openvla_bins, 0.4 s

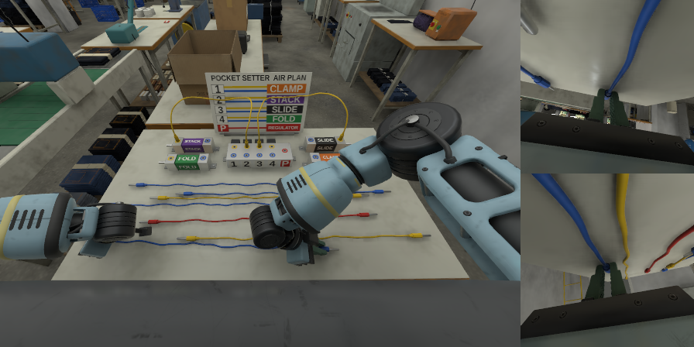R 169 208 496, 75 44 50, 5 -79 61, 12. L -472 190 510, -74 39 55, -4 79 -61, 11. Base. Head 0 52. Camera 1335, 0 -61 -79

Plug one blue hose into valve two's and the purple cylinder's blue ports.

128 104 97 133 134 148 1 128 103 97 133 121 107 0 128 128 128 128 128
